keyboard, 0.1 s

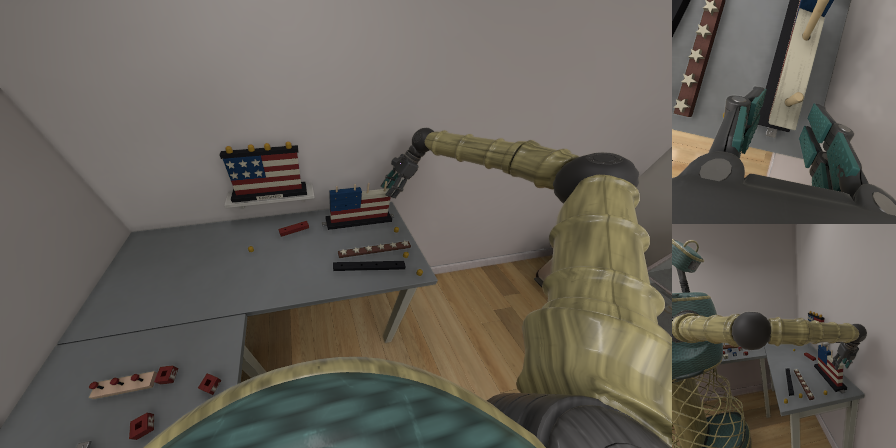R 232 563 804, -42 91 -7, -17 0 99, 53. Base. Head -12 44. Camera 726, 0 69 72, 100 0 0

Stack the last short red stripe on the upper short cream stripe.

> d8 r6 w2
